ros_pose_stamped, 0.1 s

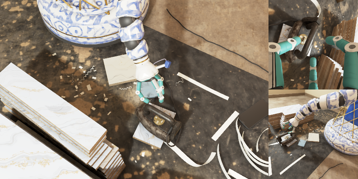R 627 -376 204, 63 -29 -72, -3 -94 35, 65, tips 0 -40 146, 35 20 146, -35 20 146. Camera 944 -930 1404, -30 39 -87, 82 57 -3
pose: {position: {x: 0.6272, y: -0.3758, z: 0.2043}, orientation: {x: 0.927, y: 0.043, z: 0.331, w: 0.171}}
gripper: {position: 0.0646}
thumb: {thumb_x: 0.0000, thumb_y: -0.0404, thumb_z: 0.1465}
index: {index_x: 0.0351, index_y: 0.0198, index_z: 0.1462}
middle: {middle_x: -0.0350, middle_y: 0.0198, middle_z: 0.1462}

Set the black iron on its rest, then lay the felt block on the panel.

pose: {position: {x: 0.6317, y: -0.3813, z: 0.1953}, orientation: {x: 0.927, y: 0.043, z: 0.331, w: 0.171}}
gripper: {position: 0.0647}
index: {index_x: 0.0348, index_y: 0.0194, index_z: 0.1463}
middle: {middle_x: -0.0348, middle_y: 0.0194, middle_z: 0.1463}
